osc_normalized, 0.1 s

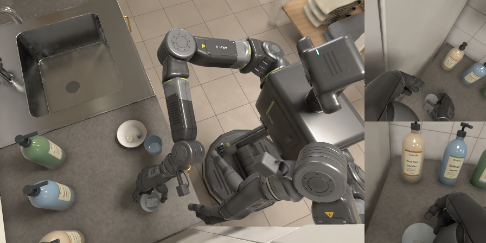R 571 55 986, 23 41 -88, 93 -35 8, 42, tips 15 8 124, 15 86 125, 6 44 73, -10 40 64, -22 40 56. L 435 100 1270, 34 -68 -65, -65 -67 36, 96, tips 15 12 123, 21 -106 124, 4 -106 125, -13 -107 122, -28 -104 102. Camera 517 158 1801, -15 -35 -92, -93 37 1

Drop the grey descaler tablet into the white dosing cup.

[0.002, -0.006, 0.011, 0.000, 0.000, 0.000, 0.11, 0.000, 0.000, 0.000, 0.000, 0.000, 0.000, 0.000, 0.000, 0.000, 0.000, 0.000, 0.000, 0.000, 0.000, 0.000, 0.000, 0.000, 0.000, 0.000, 0.000, 0.000, -1.00, 0.000, 0.000, 0.000, 0.000, 0.000, 0.000, 0.000, 0.000, 0.000, 0.000, 0.000, 0.000, 0.000, 0.000, 0.000]
